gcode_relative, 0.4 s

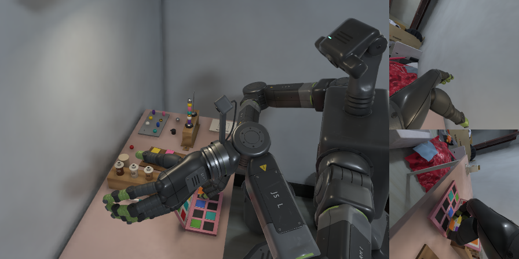R 412 115 33, 61 10 -79, -17 99 -1, 14, tips 15 26 124, 16 66 125, 7 45 63, -10 42 56, -22 42 51. L 445 469 416, 96 8 -25, 8 -100 1, 96, tips 15 12 123, 21 -106 124, 4 -106 125, -13 -107 122, -28 -104 102. Base. Camera 204 805 824, 27 -75 -60, -93 -36 3

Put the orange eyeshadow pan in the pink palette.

T1 G91 G1 X0.1 Y-0.1 Z-2.4 A0.0 B0.0 C0.0 S0.4
T2 G91 G1 X-0.1 Y-0.2 Z0.1
